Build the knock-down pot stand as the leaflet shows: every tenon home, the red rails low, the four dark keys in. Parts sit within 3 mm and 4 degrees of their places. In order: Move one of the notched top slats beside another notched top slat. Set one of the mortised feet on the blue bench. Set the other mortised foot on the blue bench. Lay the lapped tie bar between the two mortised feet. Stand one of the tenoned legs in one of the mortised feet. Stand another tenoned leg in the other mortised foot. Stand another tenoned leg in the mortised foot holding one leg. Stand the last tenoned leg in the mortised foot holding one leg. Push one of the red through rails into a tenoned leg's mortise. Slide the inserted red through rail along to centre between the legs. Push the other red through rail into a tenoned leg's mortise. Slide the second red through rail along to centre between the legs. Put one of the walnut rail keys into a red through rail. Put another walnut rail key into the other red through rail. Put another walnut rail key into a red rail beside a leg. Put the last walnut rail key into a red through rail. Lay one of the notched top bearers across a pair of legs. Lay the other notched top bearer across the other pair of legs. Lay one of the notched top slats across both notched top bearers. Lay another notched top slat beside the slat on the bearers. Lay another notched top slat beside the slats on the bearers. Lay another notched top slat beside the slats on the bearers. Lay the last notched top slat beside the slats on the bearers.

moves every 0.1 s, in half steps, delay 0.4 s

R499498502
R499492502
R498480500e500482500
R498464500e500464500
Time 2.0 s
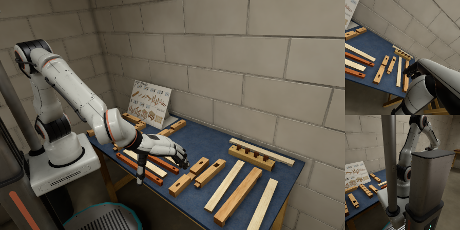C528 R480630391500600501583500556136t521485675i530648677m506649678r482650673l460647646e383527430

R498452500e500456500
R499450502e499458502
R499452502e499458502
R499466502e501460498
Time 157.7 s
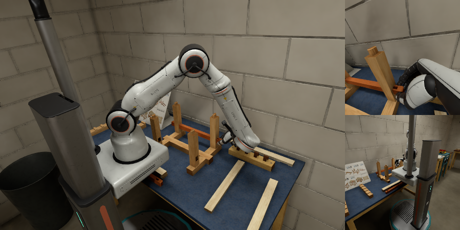C528 R555675488448571548567499574014t522547676i534583678m509583678r486561580l469559572e517544432

Rt500491500i500508500m500509500r500500505
Rt500494500r500497508l501498507
Rt500498500i500504500r500498505l501499505
Rt500501500r500499503l502497505
Rr500498505l501498504
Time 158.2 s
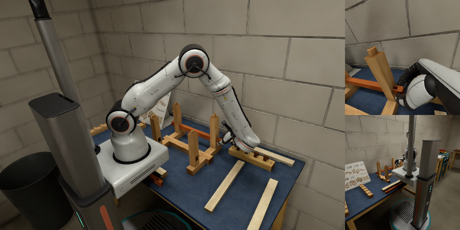C528 R555675488448571548567499574022t521544677i534587678m509587678r486561580l469559573e517544432

Rl501498504
Rr500499504
Rr500500503l500501502
hold
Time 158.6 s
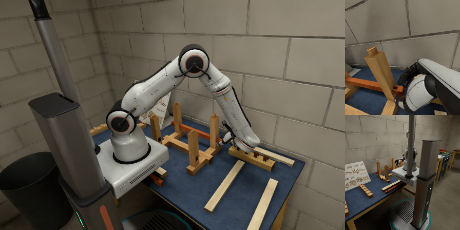C528 R555675488448570548567499574035t521538677i534594678m509594678r486559587l469556579e517544432

Rl500501501
R500496498
R511480487
R523460476500498500500
R526438469498494500500
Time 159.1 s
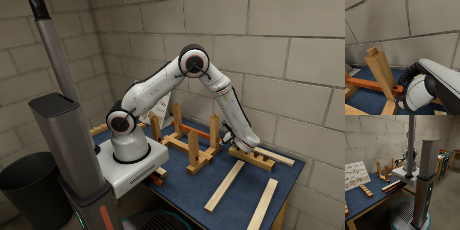C528 R555675488448570548567499574034t521538677i534594678m509594678r486557594l470555584e517544432

R521422468498490500500
R512410471498484500500
R500400475497478503500
R490398482495474503500
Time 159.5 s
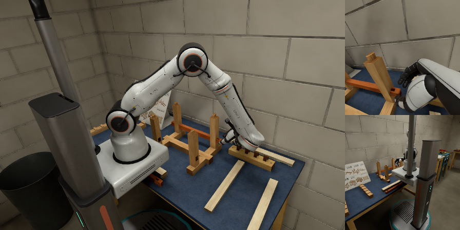C528 R559669485447570547566499575034t521538677i534594678m509594678r486557594l470555584e516543430

R482396484495472503500
R473398488495470503500
R464400494495468503500
R451408503495466505500
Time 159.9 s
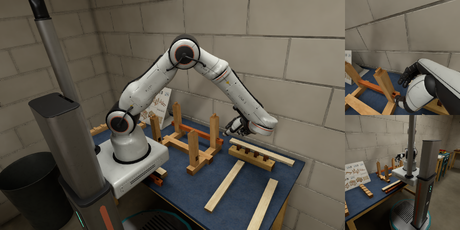C528 R561649478442571539556501583034t521538677i534594678m509594678r486557594l470555584e510535429

R443414509497464505500
R438426515497462505500
R436434517497462507500
R430440518497462507500
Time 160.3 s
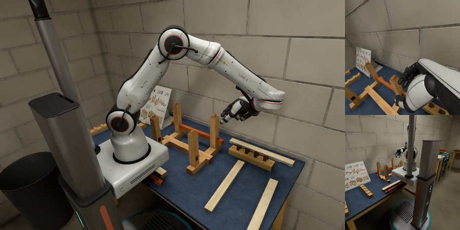C528 R554628475434572522537506593034t521538677i534594678m509594678r486557594l470555584e502527431

R430448518497464507500
R429452521499464506500
R429456521499464506500
R426460519501464506500
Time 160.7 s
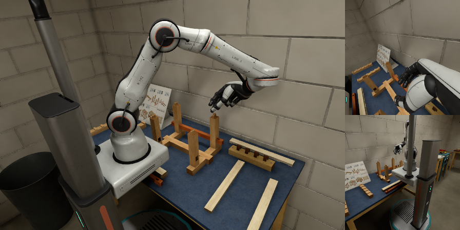C528 R541612477430571501511509599034t521538677i534594678m509594678r486557594l470555584e494521436

R425466520501464506500
R426470519501464506500
R426472517501464506500
R424474516503464505500
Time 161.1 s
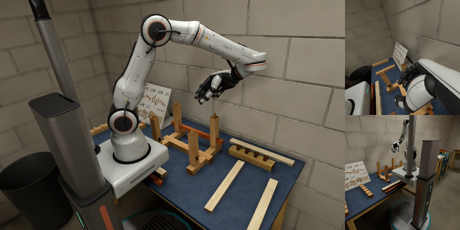C528 R526602480431570481484510598034t521538677i534594678m509594678r486557594l470555584e487517441

R422478516503464503500
R425482514503466503500
R425484514505466505500
R423488512505464505500
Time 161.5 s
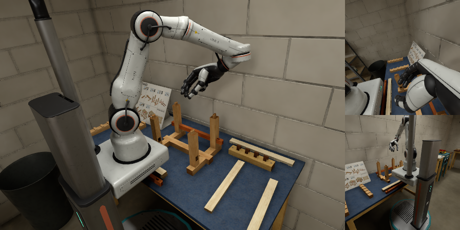C528 R510595483437569463457509590034t521538677i534594678m509594678r486557594l470555584e479514445

R422492510505464503500
R422496510507466503500
R422498508507466504500
R424502508507466504500
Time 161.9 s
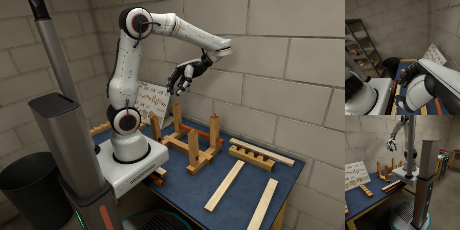C528 R495592485449570450435506575034t521538677i534594678m509594678r486557594l470555584e470510447

R424504508507466504500
R423508506509468504500
R423514504509468504500
R423518504509466504500
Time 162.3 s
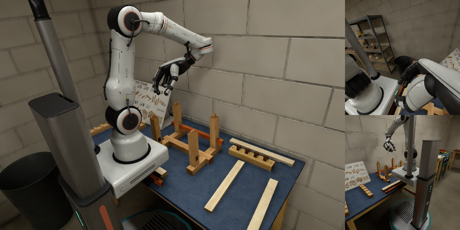C528 R479591487464572440416503555034t521538677i534594678m509594678r486557594l470555584e461508448

R425522505509466504500
R423526506510466506500
R423530504510468506500
R425538505510468506500
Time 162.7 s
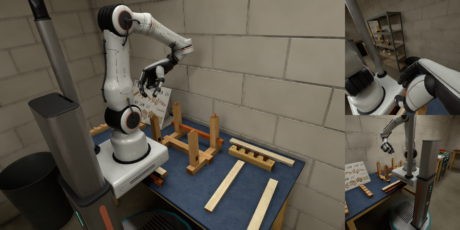C528 R464594488479575437405500531034t521538677i534594678m509594678r486557594l470555584e454507446

R423544506512468505500
R426552507512468507500
R427558505512468507500
R429568504514468505500
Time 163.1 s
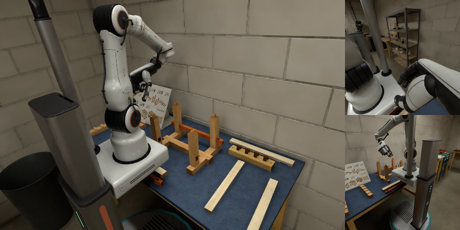C528 R448600489494578438400497505034t521538677i534594678m509594678r486557594l470555584e450507446

R431576504514468505500
R438584500514468505500
R448588496514468505500
R460594487512470505500
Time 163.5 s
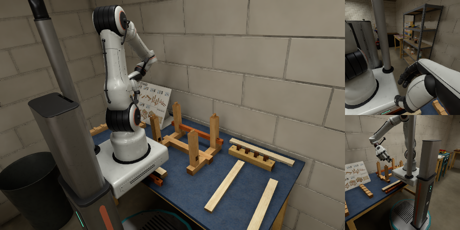C528 R433612491508582444402494479034t521538677i534594678m509594678r486557594l470555584e447507452

R469600483512472505500
R480602476511474504500
R487600472511474504500
R497594470511474504500
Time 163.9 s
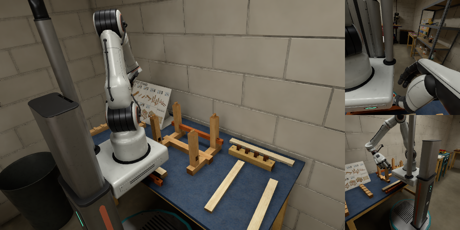C528 R421631491519586453411495455034t521538677i534594678m509594678r486557594l470555584e443510462

R503586469509478504500
R507578470509480504500
R510568473509484502500
R508560480507488503500
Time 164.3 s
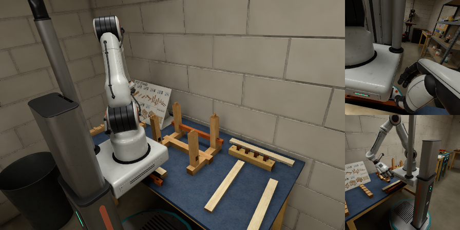C528 R418654487526589463422497438034t521538677i534594678m509594678r486557594l470555584e437516474

R507554484505492503500
R504546493
R501538498
R500522500
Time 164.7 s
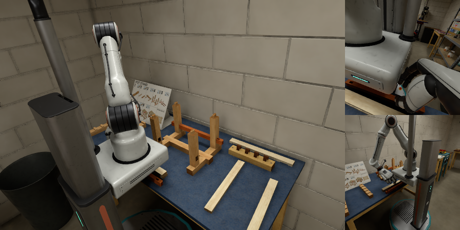C528 R420671481530591471432499427034t521538677i534594678m509594678r486557594l470555584e432521483

hold
hold
hold
R501498498500500500500
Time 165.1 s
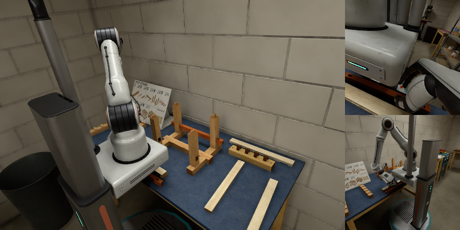C528 R420681480530591472433500425034t521538677i534594678m509594678r486557594l470555584e429527490

hold
R502508500t500501500i500499500m500499500
R502526500
R502538500t500501500
R502538500
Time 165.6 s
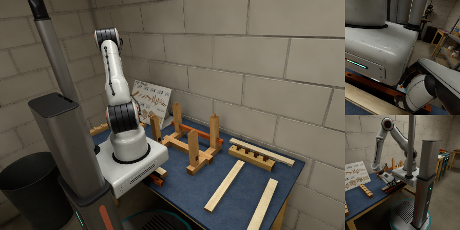C528 R420681480530591473433500425034t521538677i534594678m509594678r486557594l470555584e429528490

R502530500
R502524500
R500516500
R500506500
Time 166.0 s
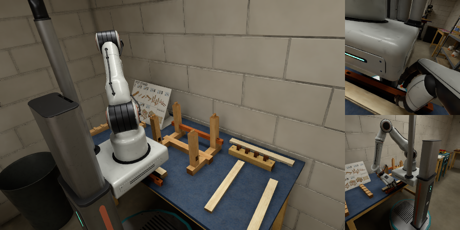C528 R421686480530591472433500425033t522539677i534593678m509593678r486557594l470555584e428531494

R501500498500500500500
hold
hold
hold
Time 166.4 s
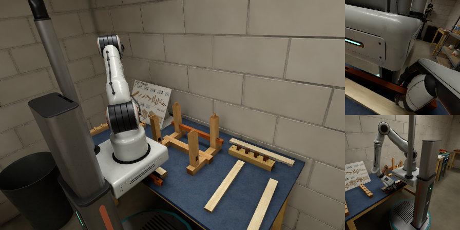C528 R421691480530591472433500425032t522540677i534593678m509593678r486557594l470555584e427536499

hold
R502500500
R504500499
hold
Rm500500499
hold
Rt500502500i500497500m500496500
Rt500505500i500495500
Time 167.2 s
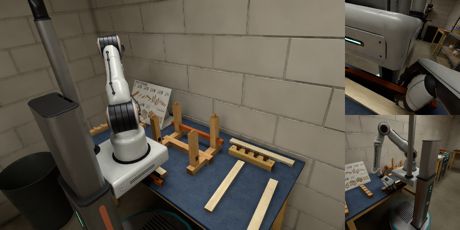C528 R421692480531591472433500425032t522540677i534593678m509593678r486557594l470555584e427536499

Ri500495500m500495500
Rt500504500i500495500m500495500
Rt500504500i500495500m500495500
Rt500504500i500495500m500495500
Rt499500500i500498500m500498500
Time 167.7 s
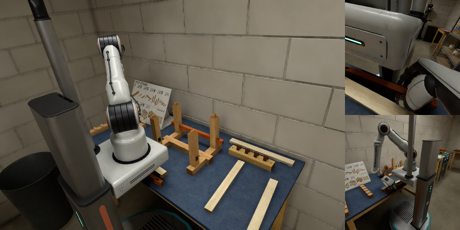C528 R421692480531591472433500425025t522543677i534589678m509590678r486557594l470555584e427536499

Rt501512496i499494498m499494497r500501498l501500499
Rt502526490i498488495m499488494r500500496l501501496
Rt504537485i497483493m499484492r500500496
Rt503529490i497486495m499487494r500500496l501501496
Rt502523492i498488496m499489495r500500496l501501497
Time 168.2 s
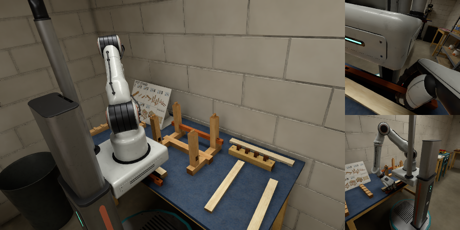C528 R421692480530591472433500425018t522546677i534585679m509585678r486557594l470555584e427536499

Rr500500496l501501497
Rr500501496l500501497
Rr500501496l500500497
R500496498r499501496l500501497
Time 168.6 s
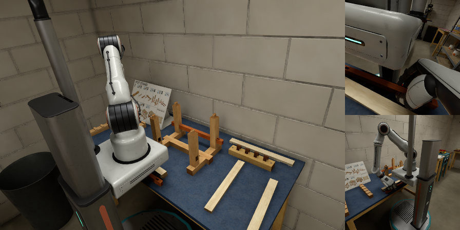C528 R421692480530591472433500425014t522549676i534584678m509584677r486557590l470556580e427536499

R501476498
R501454504r499501497l500501498
R494446526
R486452553500502502500t503525491i497487495m499488495r500502498l500501498
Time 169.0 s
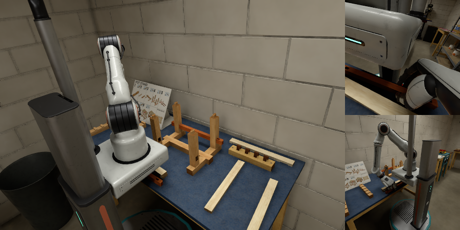C528 R421692480530591472433500425014t522548676i534584678m509584678r486558585l470558576e427536499

R479464577t503529489i497485494m499487494
R477476587499502502500t503532488i497483494m499485493r500502499
R475482594t504534486i497482493m499484492
R475484594498502500500
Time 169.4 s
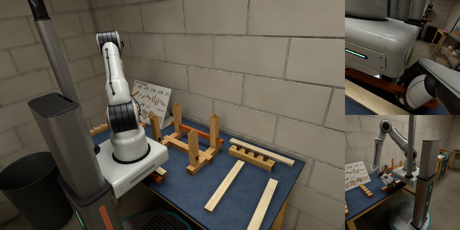C528 R420684483530592473433500425014t522548676i534584678m509584677r486559581l469559573e429530494

R476484592498502500500
R478484591498500500500
R480486589498500500500
R479490585
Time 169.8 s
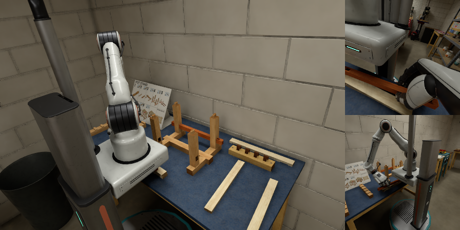C528 R415678501528592473432498426014t522549676i534584678m508584677r486560580l469560572e429532495

R482492580498500499500
R483494576
R484496572
R485496569500500498500
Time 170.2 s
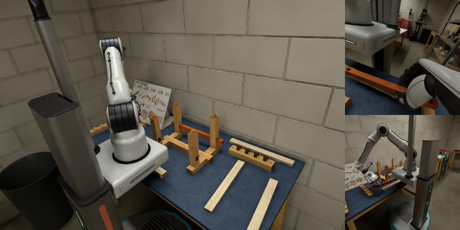C528 R410674521526592471432496427014t522549676i533584678m508584677r486561580l469560572e428540502

R486498565
R488500562501500498500
R489500560503500497500
R491500558503500497500
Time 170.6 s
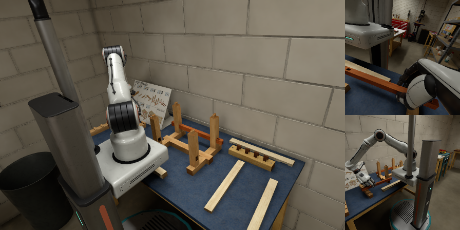C528 R406673538527591469432495427014t522549676i533584678m508584677r486561580l469560572e426551509

R493500551503500497500
R498502544503500497500
R507502531505500497500t503533487m500485493
R518500516
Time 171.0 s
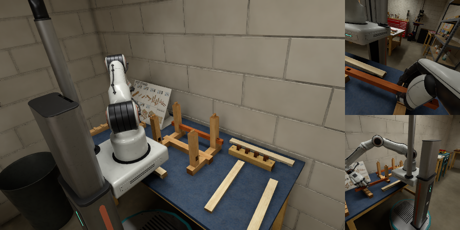C528 R403673552528591469432496427014t522549676i533584678m508584677r486561580l469560572e425562515

R522498499
R521498485
R520498479
R516496480
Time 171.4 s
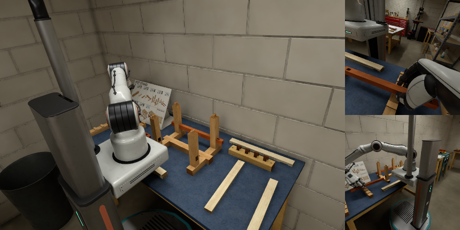C528 R403673562529591471432498427014t522549676i533584678m509584677r486561580l469560572e425572518

R511496487
hold
R501498498500500498500
R499498496
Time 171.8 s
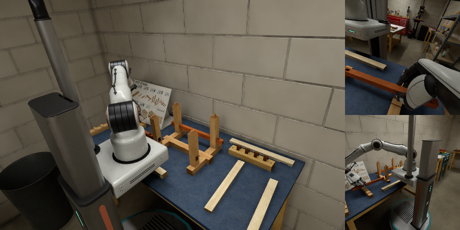C528 R407673561529591472432499427014t522549676i533584678m509584677r486561580l469560572e427569517

hold
R501498494495500497500
R500498492493500496500
hold
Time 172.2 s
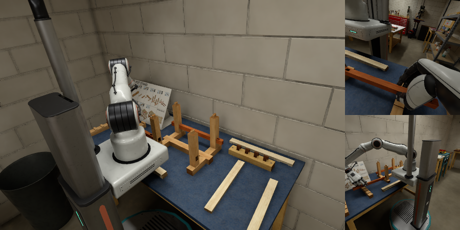C528 R409673560530591472432500427014t522549676i533584678m509584677r486561580l469560572e427567517

R501498496498500499500
hold
hold
hold
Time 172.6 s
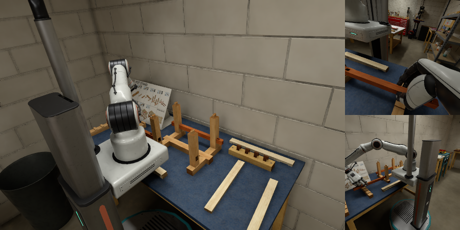C528 R409673559531590469432499427014t522549676i533584678m509584677r486561580l469560572e427568517

hold
R499496496
R499496494
hold
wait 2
